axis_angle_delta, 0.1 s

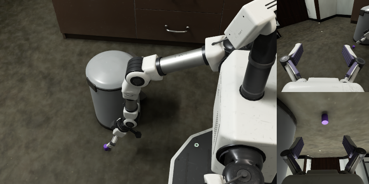R 584 -233 111, 52 -1 -85, 1 100 0, 96. L 535 273 375, 75 -65 -7, -66 -74 -15, 96. Camera 230 692 1660, 13 -61 -78, -99 -15 -5

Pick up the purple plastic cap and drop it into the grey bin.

right position: 0.0 0.0 -1.7
left position: -0.1 0.0 -1.7; rotation: 0.66 -0.74 0.12 0.1
